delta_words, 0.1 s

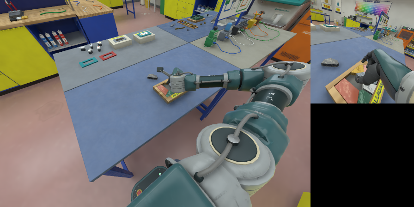R 95 453 531, -24 85 47, 50 -31 81, 33, tips 15 14 125, 15 80 125, 7 43 74, -10 40 66, -21 40 59. Base. Camera 546, 0 81 59, 100 0 0

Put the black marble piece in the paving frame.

R left 26 up 8 away 31 tipnear 4 ccw 3 tipleft 3 open 1t500500500i500500500m499500500r500500499l500500500 B500500500
